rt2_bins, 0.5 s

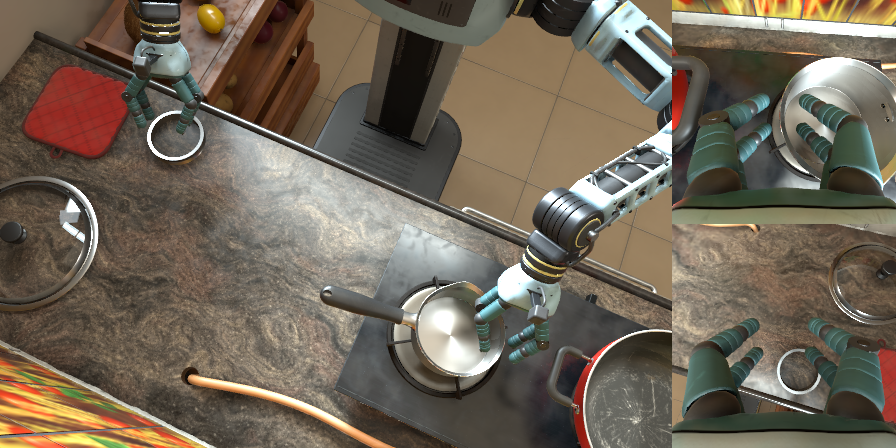R 505 -299 196, 60 18 -78, 28 -96 0, 49, tips 18 -33 131, 19 33 131, -19 33 131, -19 -33 131. L 619 343 190, 68 5 -73, 7 -100 0, 30, tips 19 23 131, 19 -23 131, -19 -22 131, -19 23 131. Camera 832 128 1041, -31 -10 -94, -41 91 4

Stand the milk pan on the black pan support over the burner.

0 128 128 128 128 128 128 140 128 128 128 128 128 128 128 128 128 128 128 128 92 130 188 128 128 128 118 128 140 128 128 117 128 128 116 128 128 139 128
